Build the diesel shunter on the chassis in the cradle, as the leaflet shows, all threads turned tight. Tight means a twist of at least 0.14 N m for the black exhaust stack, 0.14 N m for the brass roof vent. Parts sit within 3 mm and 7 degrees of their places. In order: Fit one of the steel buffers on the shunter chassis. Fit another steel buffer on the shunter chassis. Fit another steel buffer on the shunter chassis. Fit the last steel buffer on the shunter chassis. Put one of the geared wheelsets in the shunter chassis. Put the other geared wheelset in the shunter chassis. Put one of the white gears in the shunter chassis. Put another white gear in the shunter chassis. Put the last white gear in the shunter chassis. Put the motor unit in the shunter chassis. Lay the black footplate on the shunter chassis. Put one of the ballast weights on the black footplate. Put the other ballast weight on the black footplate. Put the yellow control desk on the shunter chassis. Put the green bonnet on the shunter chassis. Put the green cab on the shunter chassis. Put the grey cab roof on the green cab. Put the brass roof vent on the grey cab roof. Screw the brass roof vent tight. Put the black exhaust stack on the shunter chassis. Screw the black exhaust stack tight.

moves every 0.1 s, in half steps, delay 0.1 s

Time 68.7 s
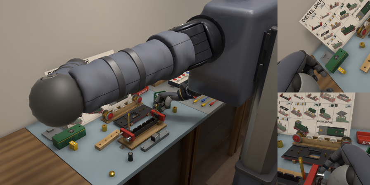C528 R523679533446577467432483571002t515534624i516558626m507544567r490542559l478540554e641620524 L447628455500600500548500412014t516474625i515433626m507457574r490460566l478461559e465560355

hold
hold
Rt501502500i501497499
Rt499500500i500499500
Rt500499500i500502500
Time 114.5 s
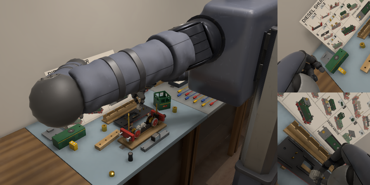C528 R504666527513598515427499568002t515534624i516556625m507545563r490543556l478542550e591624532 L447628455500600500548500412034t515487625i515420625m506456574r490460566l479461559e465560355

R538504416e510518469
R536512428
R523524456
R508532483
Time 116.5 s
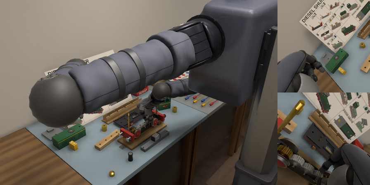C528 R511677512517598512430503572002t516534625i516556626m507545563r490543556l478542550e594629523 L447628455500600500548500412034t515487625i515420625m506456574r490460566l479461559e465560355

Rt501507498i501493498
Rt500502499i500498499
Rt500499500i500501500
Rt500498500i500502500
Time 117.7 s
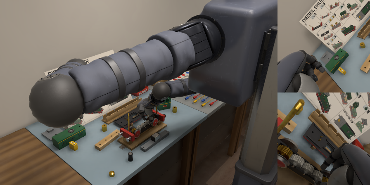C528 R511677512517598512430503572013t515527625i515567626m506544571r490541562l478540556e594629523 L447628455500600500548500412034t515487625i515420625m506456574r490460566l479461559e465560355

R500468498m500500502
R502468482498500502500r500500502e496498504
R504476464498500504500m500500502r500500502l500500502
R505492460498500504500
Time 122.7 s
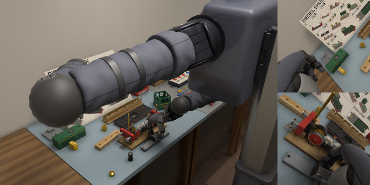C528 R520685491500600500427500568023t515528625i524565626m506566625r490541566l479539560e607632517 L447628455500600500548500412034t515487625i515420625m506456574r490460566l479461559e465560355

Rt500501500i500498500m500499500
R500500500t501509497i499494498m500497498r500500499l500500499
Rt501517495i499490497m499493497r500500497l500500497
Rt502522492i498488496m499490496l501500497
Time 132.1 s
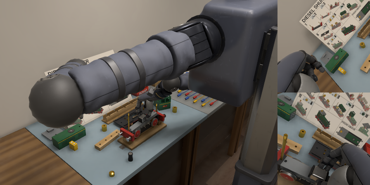C528 R506669507488599489428499569019t514529624i523563625m506563625r490543556l478542551e605628528 L447628455500600500548500412034t515487625i515420625m506456574r490460566l479461559e465560355

R500492500498500500500
R500492500
hold
hold
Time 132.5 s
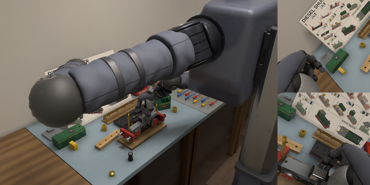C528 R507669507488598487428500569019t514529624i523563625m506563625r490543556l478542551e605628528 L447628455500600500548500412034t515487625i515420625m506456574r490460566l479461559e465560355

R500496502496500502500
R500500504494500503500
R502502504493498505500
R504506504493498505500
R506508505495500506500
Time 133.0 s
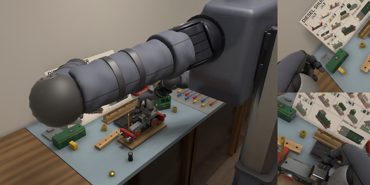C528 R506669508485597483427501569019t514529624i523563625m506563625r490543556l478542551e607627529 L447628455500600500548500412034t515487625i515420625m506456574r490460566l479461559e465560355

R506510503496500504500
R504510500496500502500
R502510502498500502500
hold
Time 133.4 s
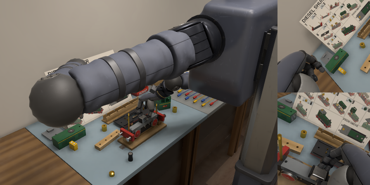C528 R507671508483597480427502569019t514529624i523563625m506563625r490543556l478542551e610627529 L447628455500600500548500412034t515487625i515420625m506456574r490460566l479461559e465560355

R500502500
hold
hold
R500502498502500500500
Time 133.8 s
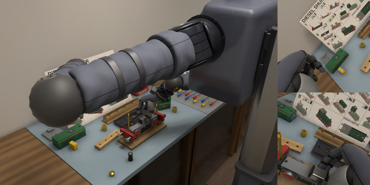C528 R507672508483596480427501569019t514529624i523563625m506563625r490543556l478542551e610627529 L447628455500600500548500412034t515487625i515420625m506456574r490460566l479461559e465560355

R500504498506502501500
hold
hold
R500502500
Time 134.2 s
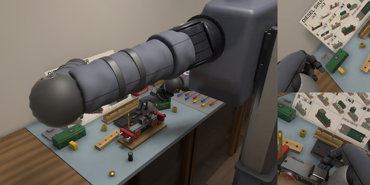C528 R507672508482597483428499570019t514529624i523563625m506563625r490543556l478542551e610627528 L447628455500600500548500412034t515487625i515420625m506456574r490460566l479461559e465560355

hold
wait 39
Lt500501500i500498500m500500501
Lt500506501i501492501m500499512r500501505l500500501
Lt500515501i503487501m499489532r499498527l501502514
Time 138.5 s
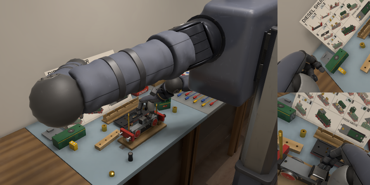C528 R507672508482597483428499569019t514529624i523563625m506563625r490543556l478542551e610627528 L447628455500600500548500412035t515488625i515418626m506456575r490460566l479461559e465560355

Lt500521499i505480499m498459546r497473550l499491538
Lt500518498i505483498m498446538r496440548l493459547
Lm499455518r499441527l491438529
Li502496499m500476502r500459505l494449506
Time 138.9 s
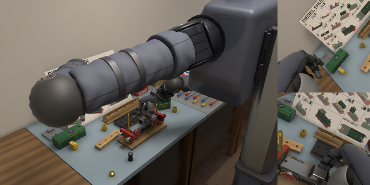C528 R507672508482597483428499569019t514529624i523563625m506563625r490543556l478542551e610627528 L447628455500600500548500412090t515510624i520396625m504412626r487421622l475439607e465560355

Lm500487499
Lt500501500m500493499r500493499l501490495
hold
Ll501497499
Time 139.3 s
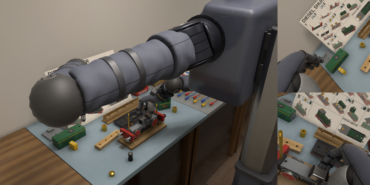C528 R507672508482597483428499569019t514529624i523563625m506563625r490543556l478542551e610627528 L447628455500600500548500412096t515512623i521394624m504394625r487394622l472399604e465560355

R500494500
Ll500499500
Ll499498499
R500496500
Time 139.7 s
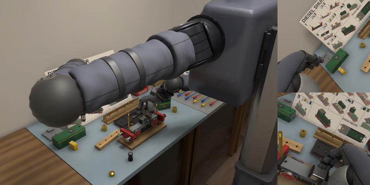C528 R507672508483597483428499569019t514529624i523563625m506563625r490543556l478542551e610627528 L447628455500600500548500412096t515512623i521394624m504394625r487394622l472396603e465560355

R500504500t502519494m500492497
Rt501509498i499495499m500496499
Rt500499500i500501500m500501500
Rt500498500i500502500m500502500
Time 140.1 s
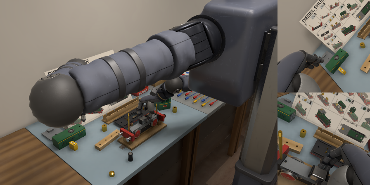C528 R507672508482597483428499569020t514528624i523563626m506564625r490543556l478542551e610627528 L447628455500600500548500412096t515512623i521394624m504394625r487394622l471395602e465560355

Rt500498500i500503500m500503500
Rt500497500i500504500m500504500
R500500500t500496500i500505500m500505500r500499502l500499501
Rt500497500i500504500r500498506l500499503
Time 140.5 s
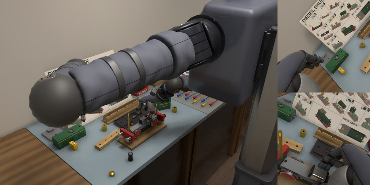C528 R507672508482597483428499569028t514525624i523568625m506568625r490543556l478541551e610627528 L447628455500600500548500412096t515512623i521394624m504394625r487394622l471395602e465560355

Rt501499500r500499505l500499503
Rr500499503l501499506
Rr500500502 Lt500497501i500501500m500502500r500501500l500501501
R500490500r500500502l501499504 L507506511i500503501m500503500r500503500l501503502
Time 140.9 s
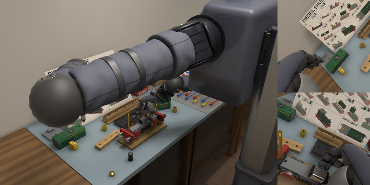C528 R507672508482597483428499569032t515523624i523570625m506570625r490541561l479540557e610627528 L447628455500600500548500412096t515512623i521395624m504394625r487394622l471395602e465560355

R500476500r500500502l500500502 L515512524500498500500
R507456511500498498500r500500502l500500501 L525520541500496500500
R517438526502494498500r500500502l500500501 L536530558500494500500
R533438548504490496500r500500502e524464555 L544536573500494500500
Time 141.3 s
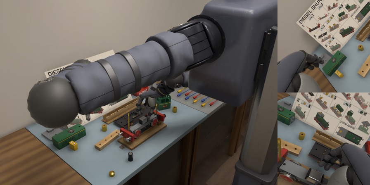C528 R509663510483597483427499568032t515524624i523570625m506570625r490541564l479540559e611625532 L452633463500600500551500414096t515509624i521397625m504397625r488397622l472399604e460567363

R547448568505488493500e538450569 L549538580500492500500
R551452578507486493500r500499501e548440570 L549538580500492500500
R554452577507484495500 L549538578500492500500
R552452576507484495500 L549540578500492502500
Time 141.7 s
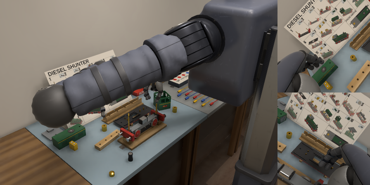C528 R520652526489599487420499560032t515524624i523570625m506570625r490540566l479539560e621613546 L463641481501600500556500417096t515509624i521397625m504397625r488397622l472399604e454580383

R552454576507486493500 L551540578500492502500e501558601
R554454577507486495500 L551540580500492500500
R553456579509484495500 L549538582500492500500
R553456579509484495500 L549540578500492500500
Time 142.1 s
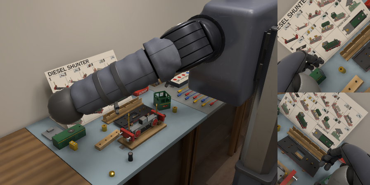C528 R531642544495600492413500550032t515524624i523570625m506570625r490540566l479539560e634594556 L473650499500600500561499421096t515509624i521397625m504397625r488397622l472399604e456593405

R552454576509486495500 L549540578500492500500e532544590
R550456574509486495500 L549538578502492500500e536538591
R548460570506486497500 L547538578502492502500e542534587
R538466557504490498500 L547540578500492502500e551532584
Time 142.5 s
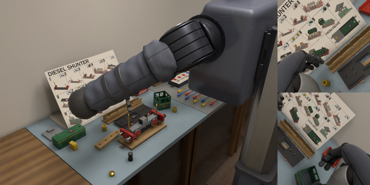C528 R543632561499600498408500540032t515524624i523570625m506570625r490540566l479539560e646574559 L484659517500600500566500425096t515509624i521397625m504397625r488397622l472399604e464602425

R527476541504494498500 L549540578500492500500e557528583
R516488522502496498500 L549540578502492500500e561524579
R505496509 L547540580502492500500e568518578
L544544571500494500500e568514572
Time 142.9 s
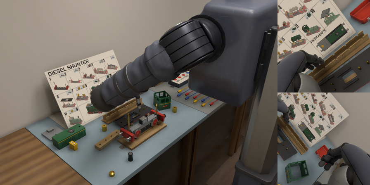C528 R547629567500600500407500537032t515524624i523570625m506570625r490540566l479539560e649567559 L495668535500600500570500429096t515509624i521397625m504397625r488397622l472399604e478607444

L539548561500494500500e568512560
L526546539502496500500e552510538
L508540515
L498528500
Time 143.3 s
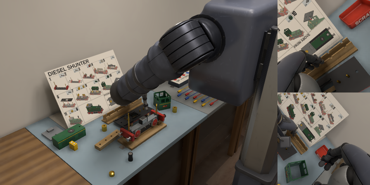C528 R547629567500600499407500537032t515524624i523570625m506570625r490540566l479539560e649567559 L501678544500600500572500431096t515509624i521397625m504397625r488397622l472399604e489610453

hold
hold
L500500500
L500500500
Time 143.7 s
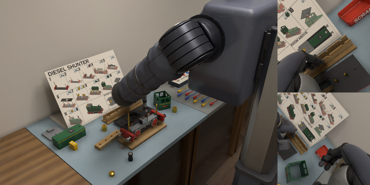C528 R546629567500600499407500537032t515524624i523570625m506570625r490540566l479539560e649567559 L500680544500600500572500431096t515509624i521397625m504397625r488397622l472399604e490610453

hold
L498502500
L498512500
L500520500
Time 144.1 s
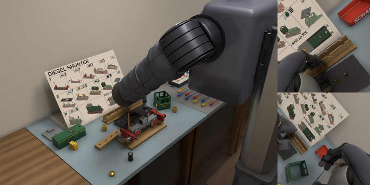C528 R546629567500600499407500537032t515524624i523570625m506570625r490540566l479539560e649567559 L500681544500600500572500431096t515509624i521397625m504397625r488397622l472399604e490610453

L500528500
L500530500
L500528500
L498522498
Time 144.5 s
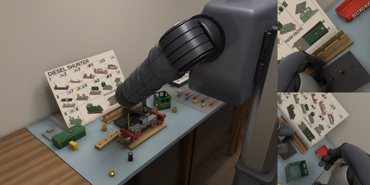C528 R547629567500600499407500537032t515524624i523570625m506570625r490540566l479539560e649567559 L500687544500600500572500431096t515509624i521397625m504397625r488397622l472399604e493612454

hold
L500502500
Lt500498500i500502500m500502500r500501500l500501501
Lt500494500i500505500m500505500r500505500l500504502
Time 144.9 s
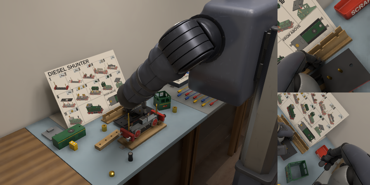C528 R547629567500600499407500537032t515524624i523570625m506570625r490540566l479539560e649567559 L500688544500600500572500431096t515508624i521398625m504397625r488397622l472399604e494612454

Li500505500m500505500
Lt500495500i500504500m500505500r500505500
Lt500494500i500505500m500505500r500505500l500502501
Lt500494500i500505500m500505500r500505500l500502501
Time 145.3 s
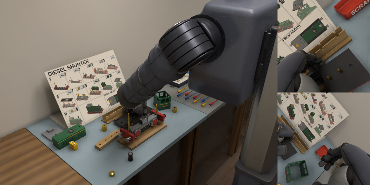C528 R546629567500600499407500537032t515524624i523570625m506570625r490540566l479539560e649567559 L500688544500600500572500431082t515501624i521405625m504404625r488403622l472403606e494612454

Lt500494500i500505500m500505500r500505500l500503501
Lt500494500i500505500m500505500r500505500l500504502
Lt500499500i500499500m500505500r500505500
Lt500490500i500504500m500502500r500505500l500505502
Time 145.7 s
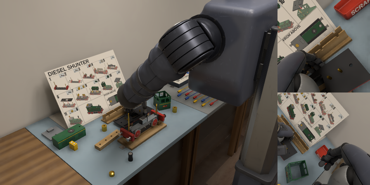C528 R547629567500600499407500537032t515524624i523570625m506570625r490540566l479539560e649567559 L500688544500600500572500431075t515499624i521408625m504409625r488409622l472407608e494612454

Lt500478500i500509501m500503500r500502500
Lt501467497i500515500m500506499r500503500
Lt501468497i499515500m500508499
Li499517500m500510500l500501500
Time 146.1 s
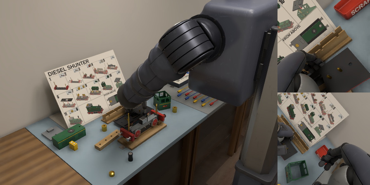C528 R547629567500600499407500537032t515524624i523570625m506570625r490540566l479539560e649567559 L500688544500600500572500431072t516495624i521408625m504408625r487408621l472411609e494612454

Lr500505500
Lt500469497
hold
hold
L500492500
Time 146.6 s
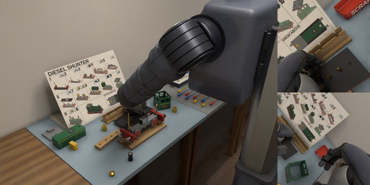C528 R547629567500600499407500537032t515524624i523570625m506570625r490540566l479539560e649567559 L500688544500600500572500431072t516495625i520408625m503408625r487409621l472412609e494612454

L500478500
L500460496
L503444490e467486492
R500498498 L509428477498500502500t499469496i500517500r501505500
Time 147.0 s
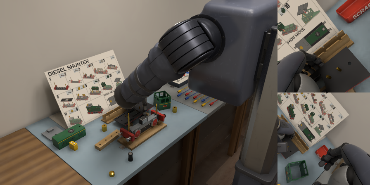C528 R547629567500600499407500537032t515524624i523570625m506570625r490540566l479539560e649567559 L501680543500600500572500431072t516495625i520408625m503408625r487409621l472412609e490611452

L515416459496500502500
L522410448
L527410443496502502500e462486478
L528416435496500500500e464486478
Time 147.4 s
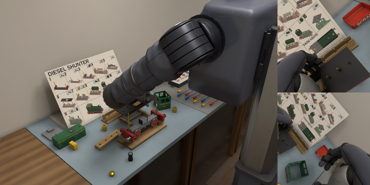C528 R547629567500600499407500537032t515524624i523570625m506570625r490540566l479539560e649567559 L505661532499600498572500431072t515495625i521408625m503408625r487409621l472412609e481608447

L527426427e469492472
L523442418500498498500e472500461
L516456413502498498500
L510486433
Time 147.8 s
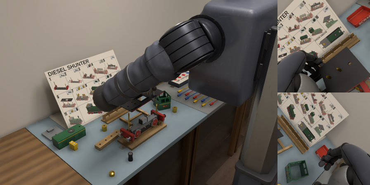C528 R547629567500600499407500537032t515524624i523570625m506570625r490540566l479539560e649567559 L510648515500600500573500432072t515495624i521408625m503408625r487409621l472412609e474608438

L504518464500500500500
L501524488500500500500
L502512498
hold
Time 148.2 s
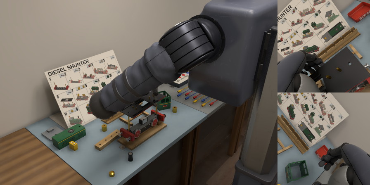C528 R547629567500600499407500537032t515524624i523570625m506570625r490540566l479539560e649567559 L511651511500600500573500432072t515495624i521408625m503408625r487409621l472412609e474610434

hold
L500502500496504504500
L500504502493506507500
Lt498469496i500517500m501510499
